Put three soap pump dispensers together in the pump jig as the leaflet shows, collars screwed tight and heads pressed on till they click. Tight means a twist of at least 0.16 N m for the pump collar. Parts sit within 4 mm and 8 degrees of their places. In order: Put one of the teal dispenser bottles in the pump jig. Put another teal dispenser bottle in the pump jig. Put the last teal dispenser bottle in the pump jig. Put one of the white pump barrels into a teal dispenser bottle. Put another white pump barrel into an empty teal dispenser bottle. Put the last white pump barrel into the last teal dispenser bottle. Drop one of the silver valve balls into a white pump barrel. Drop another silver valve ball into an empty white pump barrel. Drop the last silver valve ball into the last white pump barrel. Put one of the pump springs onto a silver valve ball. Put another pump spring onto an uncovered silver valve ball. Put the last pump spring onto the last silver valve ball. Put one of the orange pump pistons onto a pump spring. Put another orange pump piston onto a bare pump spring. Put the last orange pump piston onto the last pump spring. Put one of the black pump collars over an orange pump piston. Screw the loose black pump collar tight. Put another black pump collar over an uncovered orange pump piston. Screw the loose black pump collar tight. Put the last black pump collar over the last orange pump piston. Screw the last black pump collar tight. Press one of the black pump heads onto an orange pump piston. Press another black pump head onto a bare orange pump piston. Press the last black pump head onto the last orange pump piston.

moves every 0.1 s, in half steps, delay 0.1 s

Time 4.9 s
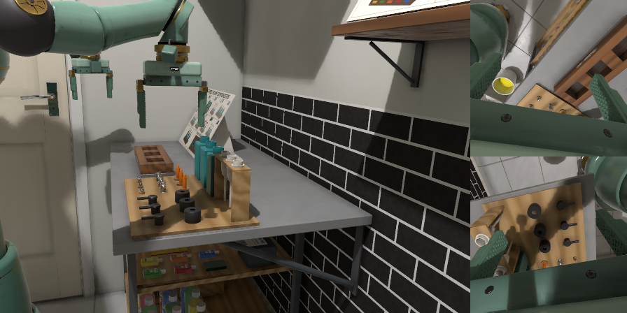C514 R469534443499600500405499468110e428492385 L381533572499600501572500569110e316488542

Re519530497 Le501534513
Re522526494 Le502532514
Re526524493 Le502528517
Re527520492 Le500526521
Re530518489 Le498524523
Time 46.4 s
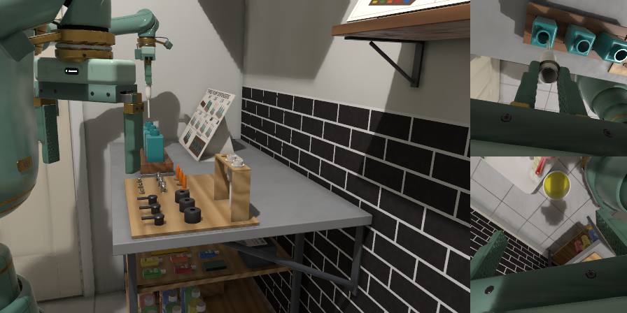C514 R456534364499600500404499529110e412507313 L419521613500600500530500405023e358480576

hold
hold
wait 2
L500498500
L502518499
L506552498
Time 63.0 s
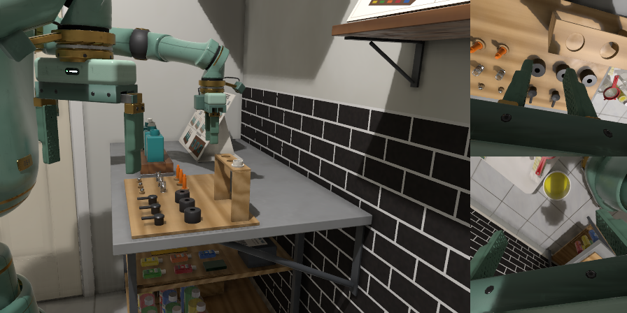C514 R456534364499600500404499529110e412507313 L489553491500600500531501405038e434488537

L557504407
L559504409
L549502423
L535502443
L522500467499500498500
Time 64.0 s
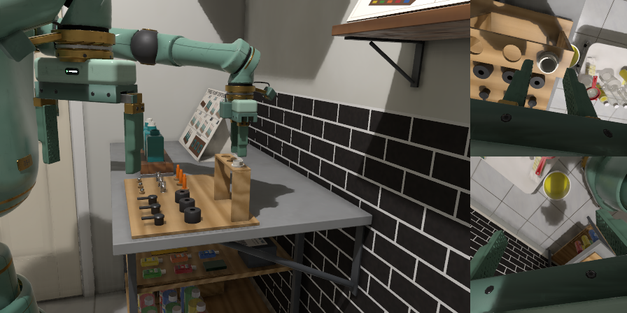C514 R456534364499600500404499529110e412507313 L504554467500600500531500405038e444491507

L500524503
L500530503
L500524503e502506499
L500512500
hold
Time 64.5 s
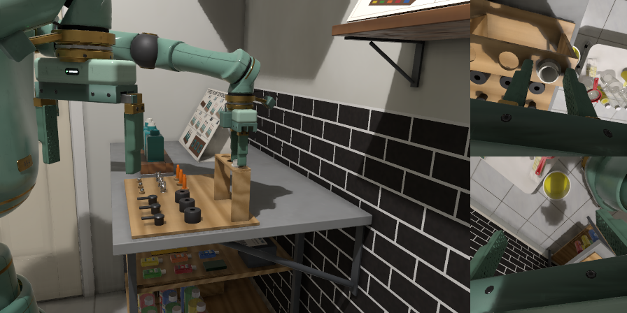C514 R456534364499600500404499529110e412507313 L504560468500600500531500405038e444494507

hold
L498498501500500500462
hold
hold
hold
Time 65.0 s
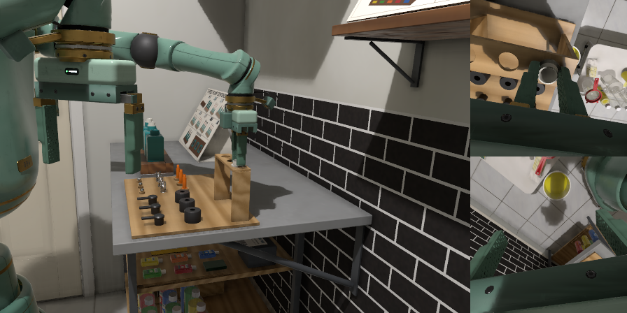C514 R456534364499600500404499529110e412507313 L504560468500600500531500405023e444494507

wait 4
L497500500
hold
hold
hold
L498480501
L498456501
L499426498
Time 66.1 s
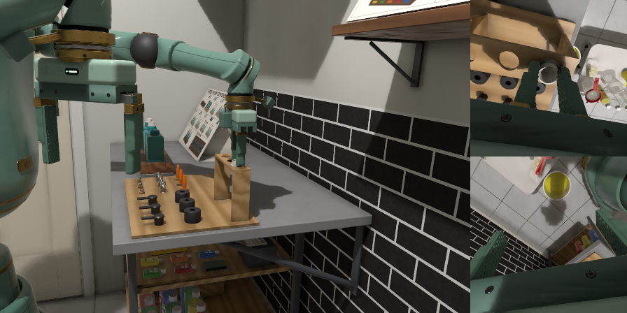C514 R456534364499600500404499529110e412507313 L504557468500600500532500405023e444491508

L499404498
L497392500
L497390503
L494392505e496436498
L489398512
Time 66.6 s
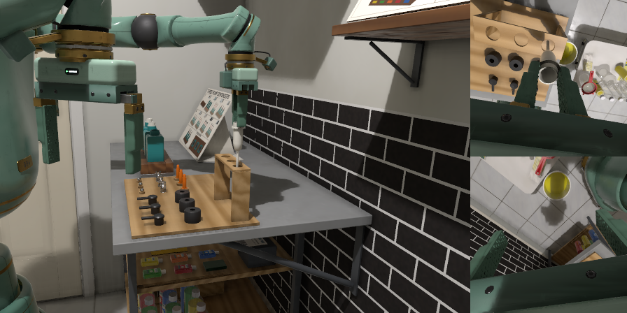C514 R456534364499600500404499529110e412507313 L504528468500600500531500405023e443477509

L470428539
L451460569
L442486588
L437498592
L434504589
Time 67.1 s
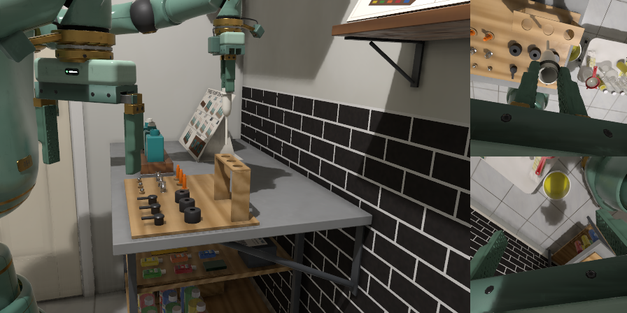C514 R456534364499600500404499529110e412507313 L492518486501600500531499405023e435470532

L434504589
L436504591e439502588
L437504592e434500579
L436504591
L436502591
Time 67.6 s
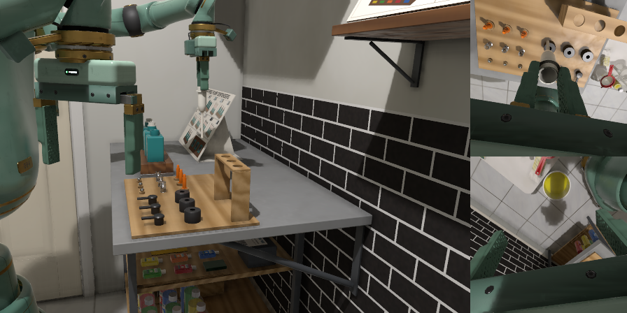C514 R456534364499600500404499529110e412507313 L475518510501600500531499405023e418471555

L434506589
L437506589501500502500
L439506591
L436504591
L436504591
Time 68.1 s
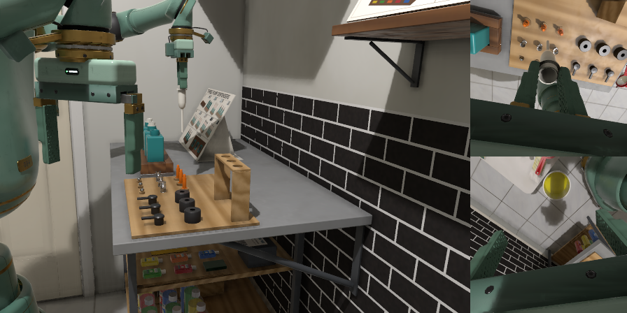C514 R456534364499600500404499529110e412507313 L458520533500600500531500405023e396476570

L436504591
L436504591
L437504592
L437504592
L440504587
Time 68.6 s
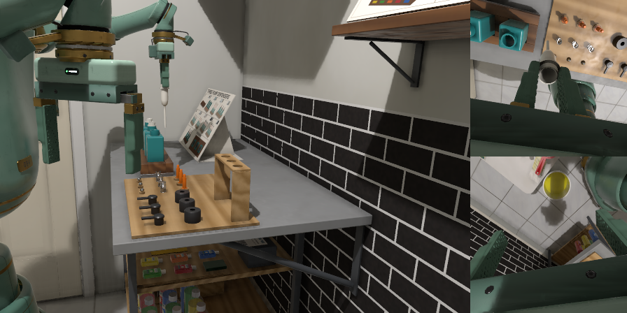C514 R456534364499600500404499529110e412507313 L441520557500600499531499405023e373482576

L452504566
L466504546
L483502526
hold
hold
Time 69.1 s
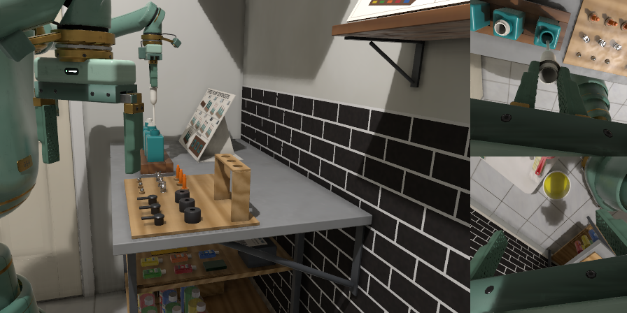C514 R456534364499600500404499529110e412507313 L434521568500600500531500405023e364484576

hold
hold
L500534500
L501570502
L501580502
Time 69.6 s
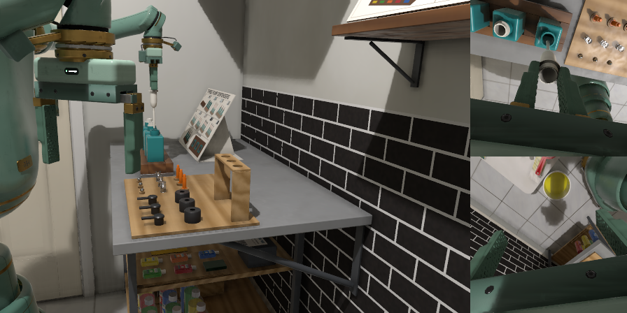C514 R456534364499600500404499529110e412507313 L434531568499600500531500405023e363485576

L500574500
L500568500
L498564501
L498562501
L500560503
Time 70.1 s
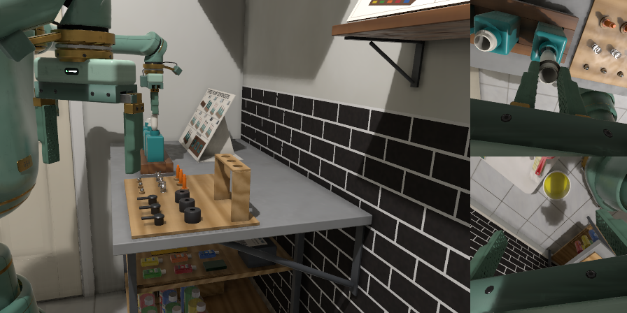C514 R456534364499600500404499529110e412507313 L434547568499600500531500405023e362486576

L498552501
L498538501502500499500
L498524501
L500514500
L500506500
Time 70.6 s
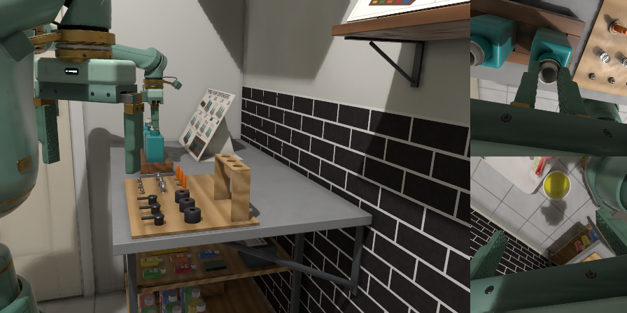C514 R456534364499600500404499529110e412507313 L434557569500600500531500405023e363486576

hold
hold
L498500501500500500515
hold
hold
hold
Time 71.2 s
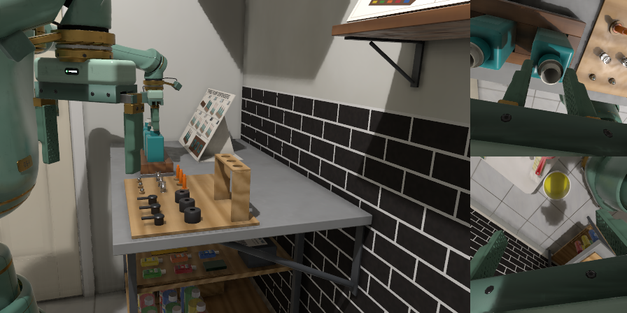C514 R456534364499600500404499529110e412507313 L434557569500600500531500405038e363486576

L499490498
L499474498
L497466481500500500488
L490468453
L488492431
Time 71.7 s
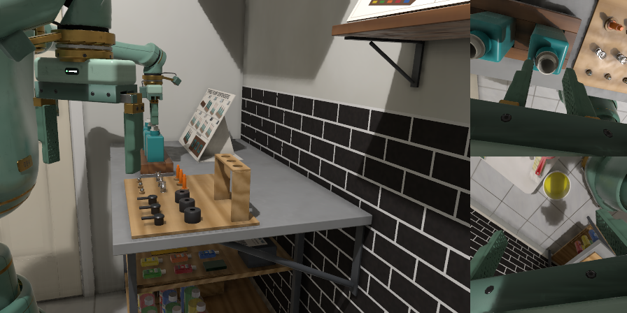C514 R456534364499600500404499529110e412507313 L433551564500600500531500405026e362486576

L488528425
L488558428
L489574435
L490580440499500498500
L490580443
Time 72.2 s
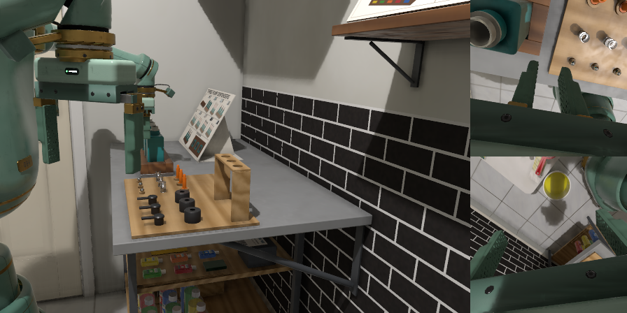C514 R456534364499600500404499529110e412507313 L430568544500600501532501405026e369487576

L490580443
L490580443
L492566451
L494548466
L496528480e524506495
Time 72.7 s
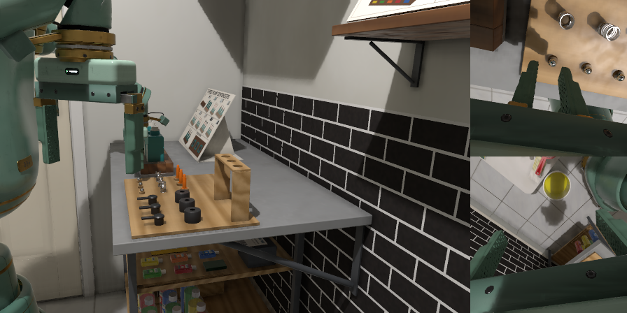C514 R456534364499600500404499529110e412507313 L428585533500600501531501405026e381493574

hold
hold
L498500501
hold
L500508503
L500524503
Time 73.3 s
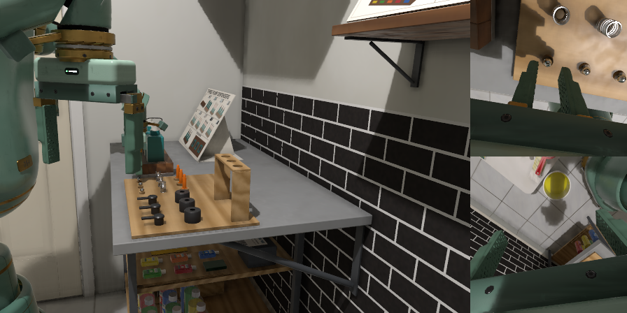C514 R456534364499600500404499529110e412507313 L427586532500600500532500405026e383493574

L500532503
L501524502
L500512500
hold
hold
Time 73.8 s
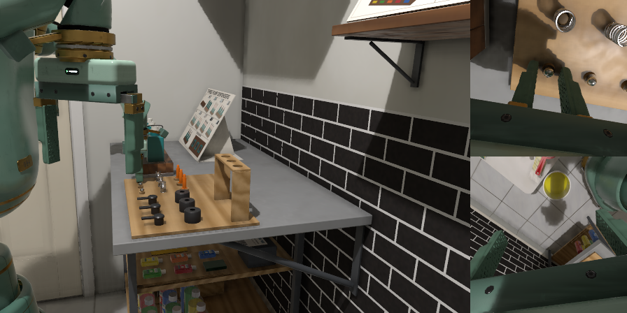C514 R456534364499600500404499529110e412507313 L428592532500600501531500405026e385495573

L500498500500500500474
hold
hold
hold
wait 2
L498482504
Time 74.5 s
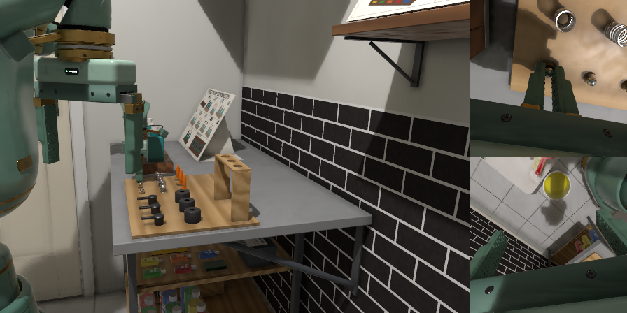C514 R456534364499600500404499529110e412507313 L428592532500600501531500405010e385495573

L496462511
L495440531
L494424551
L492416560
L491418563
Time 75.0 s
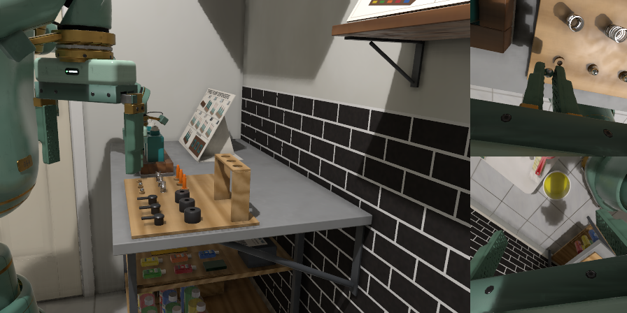C514 R456534364499600500404499529110e412507313 L427576542501600500532500405010e371489576

L491420569
L492424573
L490432580e446496496
L490442589e454502495
L489454594e464502495
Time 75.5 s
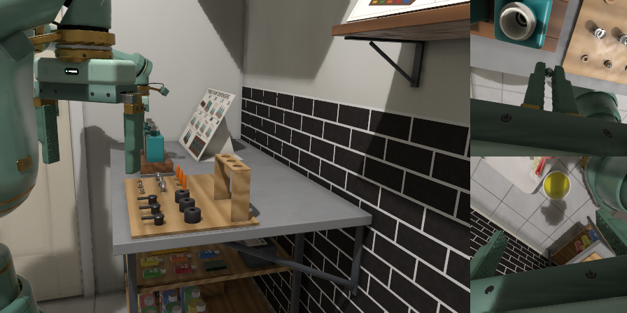C514 R456534364499600500404499529110e412507313 L424556562501600500531500405010e354486575

L489466600e478498496
L489478603e485500498
L489488606e494504500
L489494606
L489496606
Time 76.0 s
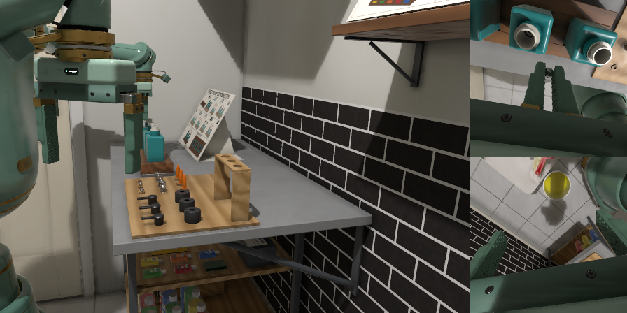C514 R456534364499600500404499529110e412507313 L422551587500600499531499405010e351486575

L489496606503500500500
L489498600
L490498580
L495498555
L498498528
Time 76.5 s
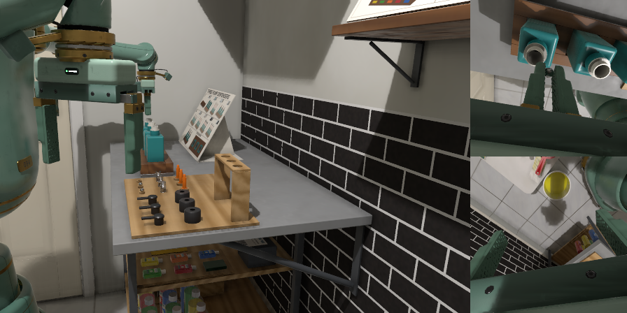C514 R456534364499600500404499529110e412507313 L419550612500600499531499405010e357486576

hold
L500500500
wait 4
L500500500
hold
hold
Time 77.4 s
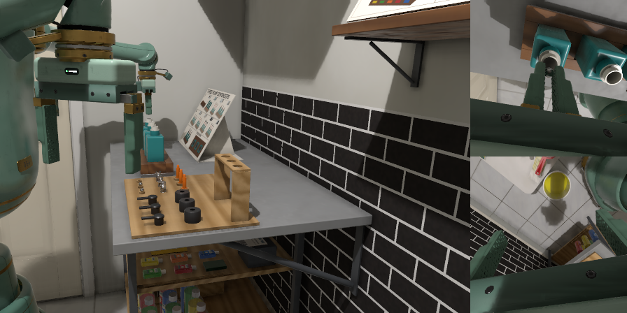C514 R456534364499600500404499529110e412507313 L419550613500600500531500405010e358486576

L500498500
hold
L502506499
L502520499
L502524499
L500516500
L500506500
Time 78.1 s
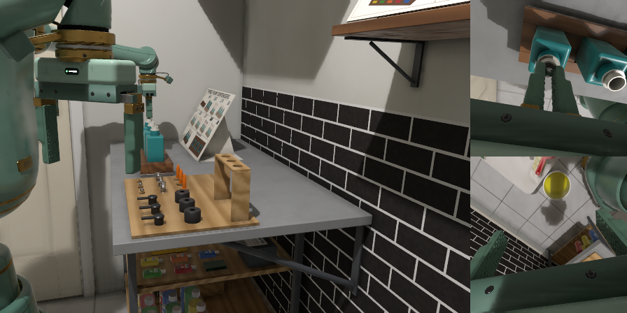C514 R456534364499600500404499529110e412507313 L420554613500600500531500405010e359486576

hold
hold
L500500500500500500516
hold
hold
L499498498
